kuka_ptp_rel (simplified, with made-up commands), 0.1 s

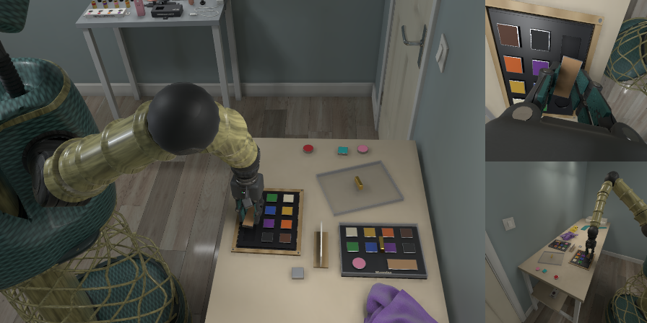R joints 150 42 4 136 -80 -38 11, 493 -336 57, 0 1 -100, -71 71 1, 31. Torso joints 578. Base. Camera 132 -1164 1136, 29 66 -69, 88 -47 -9

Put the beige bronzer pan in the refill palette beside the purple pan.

PTP_REL {A1 0.33, A2 0.48, A3 -0.82, A4 0.23, A5 -0.65, A6 0.05, A7 -2.67}
GRIP(26.6)
